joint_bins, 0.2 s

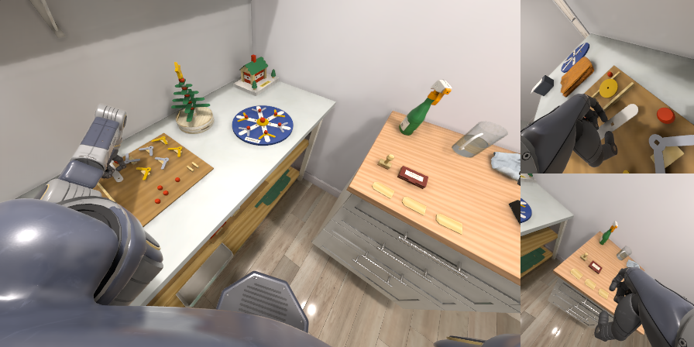R joints 83 98 -34 120 94 -115 56, 334 -320 353, 0 0 -100, 94 -34 0, 26, tips 17 19 107, 16 75 107, 6 44 74, -10 40 66, -21 39 60. L joints 71 69 -69 47 28 -109 117, 336 674 43, 0 0 -100, 87 -49 0, 10, tips 17 -29 107, 18 -64 108, 6 -44 64, -10 -42 57, -22 -41 52. Torso joints 582. Base. Head 16 53. Camera 104 21 585, 58 17 -80, 28 -96 0

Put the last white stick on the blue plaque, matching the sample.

128 128 128 128 128 128 128 68 128 128 128 128 128 128 128 128 128 128 128 128 128 128 128 138 123 123 166 126 119 118 0 128 128 128 128 128 128 128 128 128 128 128 128 128 128 128 128 128 128 128 128 128
